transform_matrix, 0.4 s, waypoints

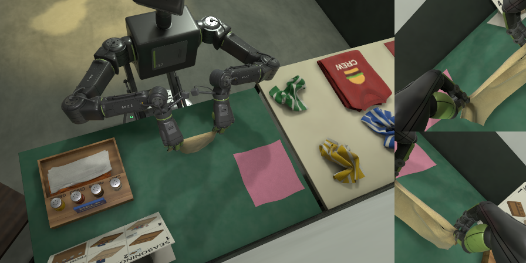R 483 -124 160, 0 0 -100, 99 14 0, 0, tips 18 47 121, 23 59 126, 6 54 124, -10 42 56, -22 42 51. L 482 61 160, 1 0 -100, -99 14 -1, 0, tips 16 -49 122, 26 -48 125, 6 -48 123, -10 -43 56, -22 -42 51. Base. Camera 899 -332 1216, -36 27 -89, 39 91 11
right matrix: -0.136 0.991 0.004 0.483 0.991 0.136 -0.004 -0.124 -0.005 0.003 -1.000 0.160; gripper: 0.000; thumb: 0.018 0.047 0.121; index: 0.023 0.059 0.126; middle: 0.006 0.054 0.124; ring: -0.010 0.042 0.056; little: -0.022 0.042 0.051
left matrix: -0.138 -0.990 0.010 0.482 -0.990 0.138 0.001 0.061 -0.002 -0.009 -1.000 0.160; gripper: 0.000; thumb: 0.016 -0.049 0.122; index: 0.026 -0.048 0.125; middle: 0.006 -0.048 0.123; ring: -0.010 -0.043 0.056; little: -0.022 -0.042 0.051
base: 0.000 0.000 0.000

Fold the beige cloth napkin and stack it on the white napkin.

right matrix: -0.136 0.991 -0.003 0.457 0.991 0.136 -0.002 -0.124 -0.002 -0.003 -1.000 0.160; thumb: 0.017 0.055 0.117; index: 0.022 0.048 0.122; middle: 0.005 0.049 0.121; ring: -0.010 0.042 0.057
left matrix: -0.139 -0.990 0.004 0.457 -0.990 0.139 0.002 0.062 -0.003 -0.004 -1.000 0.160; thumb: 0.017 -0.060 0.117; index: 0.020 -0.037 0.121; middle: 0.006 -0.044 0.120; little: -0.021 -0.041 0.051
